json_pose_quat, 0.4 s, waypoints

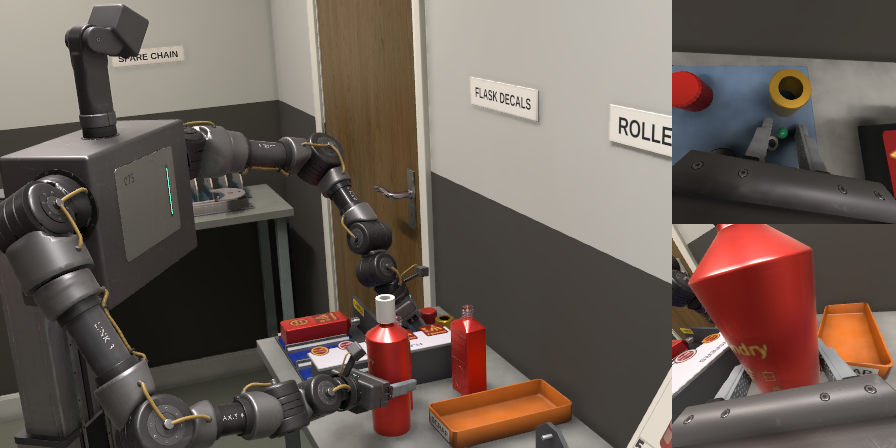R 549 107 977, 49 85 -20, 87 -50 0, 77. L 546 487 902, 51 19 -84, 35 -94 0, 33. Base. Camera 911 -1372 1738, -28 92 -28, 96 27 -7
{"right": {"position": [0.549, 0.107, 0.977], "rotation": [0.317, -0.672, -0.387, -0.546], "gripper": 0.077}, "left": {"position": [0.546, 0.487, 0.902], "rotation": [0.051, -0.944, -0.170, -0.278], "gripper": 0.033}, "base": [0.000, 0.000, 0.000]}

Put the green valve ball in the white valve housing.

{"right": {"position": [0.550, 0.107, 0.977], "rotation": [0.316, -0.673, -0.387, -0.545], "gripper": 0.070}, "left": {"position": [0.546, 0.487, 0.905], "rotation": [0.050, -0.944, -0.168, -0.278], "gripper": 0.010}}
